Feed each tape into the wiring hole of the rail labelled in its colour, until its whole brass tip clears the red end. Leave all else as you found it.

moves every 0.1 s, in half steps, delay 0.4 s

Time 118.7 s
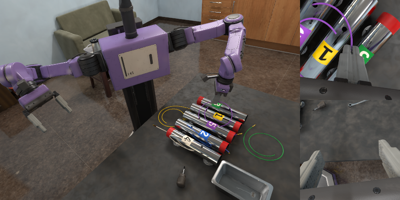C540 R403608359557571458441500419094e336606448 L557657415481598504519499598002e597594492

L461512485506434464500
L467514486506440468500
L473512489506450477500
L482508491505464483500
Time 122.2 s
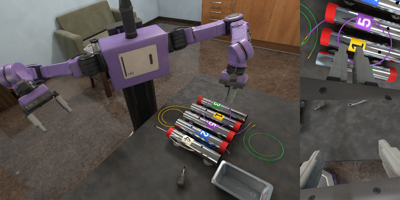C540 R403608359557571458441500419094e336606448 L566641397485597480420500560015e596593489

L505562550521500484500
L491562520
L477542488
L463514466
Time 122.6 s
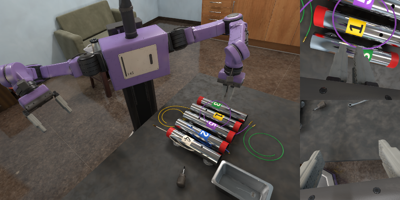C540 R403608359557571458441500419094e336606448 L569645408494600492420500560015e597593492

L454482451
L447462443e484468426
L441456436e482470422
L437460432
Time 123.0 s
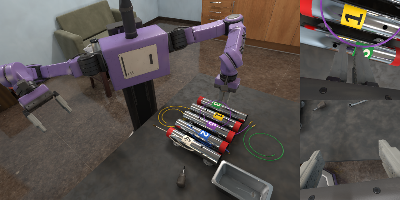C540 R403608359557571458441500419094e336606448 L568654412500600500420500560015e597594491

L432472427
L431486425
L431500425
L431512425
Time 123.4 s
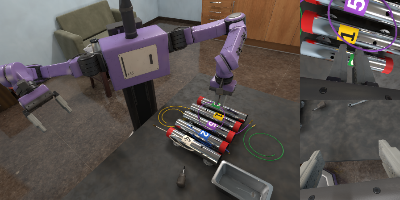C540 R403608359557571458441499419094e336606448 L561650404500600500420500560015e595589481

L434526429
L437534432
L449528444
L463512456496500503500
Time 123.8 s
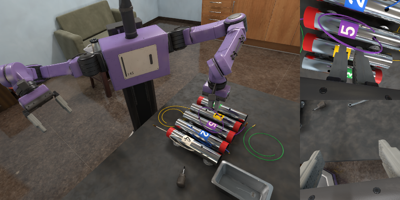C540 R403608359557571458441499419094e336606448 L550646393500600500420500560015e590585467

L488478470491500506500
L509444474484500511500
L525416471475500517500
L530404466469500522500
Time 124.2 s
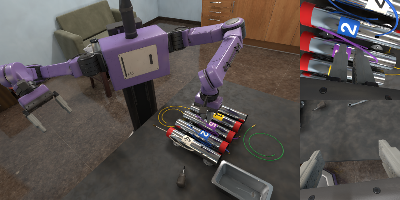C540 R403608359557571458441500419094e336606448 L540651381500600500420500560015e583586454

L529414468471500522500
L524432473477500518500
L515458483486500511500
hold
